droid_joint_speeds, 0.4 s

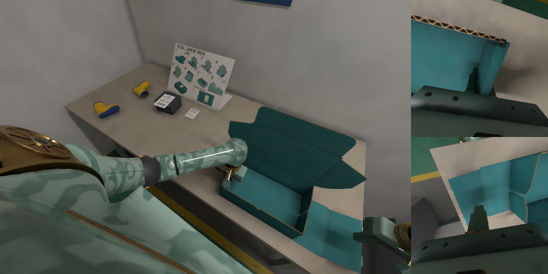R joints 18 24 -8 96 82 -125 54, 436 -283 887, 7 20 -98, -6 98 20, 0. L joints 27 18 -45 85 64 -110 78, 414 145 803, 0 1 -100, -5 100 1, 9. Torso joints 423. Base. Head 35 50. Camera 101 44 1456, 53 37 -76, 57 -82 0

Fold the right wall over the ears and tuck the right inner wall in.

[0.14, 0.08, 0.22, -0.91, -0.08, 0.37, -0.89, 1.00, 0.00, 0.00, 0.00, 0.00, 0.00, 0.00, 0.00, 0.94, 0.001, 0.000, 0.000, 0.000, 0.00, 0.00]
